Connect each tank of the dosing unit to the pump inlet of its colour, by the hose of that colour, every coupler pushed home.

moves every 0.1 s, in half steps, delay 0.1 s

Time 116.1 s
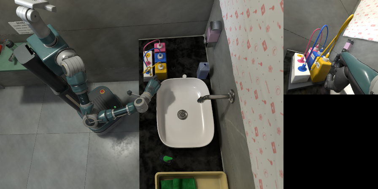C567 R489804397527575560542434563014t517526606i517567608m506543574r490540566l478539559e388796338

R472512507477490447500
R473508511475490448500
R477504516475488448500
R479502519476488450500
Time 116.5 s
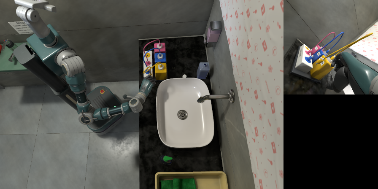C567 R485805398551569551511436576014t517526606i517567608m506543574r490540566l478539559e380800344

R483500524476488450500
R484498528476490450500e481508518
R487494533475490448500
R489494534473490450500
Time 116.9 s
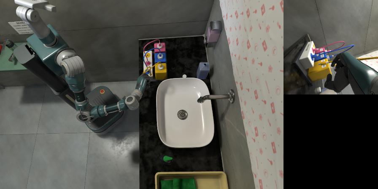C567 R482805402570555545484451586014t517526606i517567608m506543574r490540566l478539559e376802348

R493494531477490457500
R495494526482492464500
R495496519486494473500
R495496514491496482500
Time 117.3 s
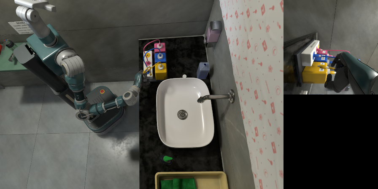C567 R481803408582539542466473590014t517526606i517567608m506543574r490540566l478539559e374804351

R498498507495498491500
hold
hold
R498500501
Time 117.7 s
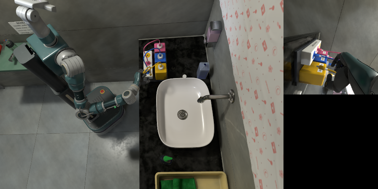C567 R481803409583535542464477590014t517526606i517567608m506543574r490540566l478539559e374804352

hold
hold
R500502503
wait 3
R505504513496508485500t500501500i500499500e490506513
R512508529493516472500t500506498i501494498m500500498r500500499l501500499e481506515
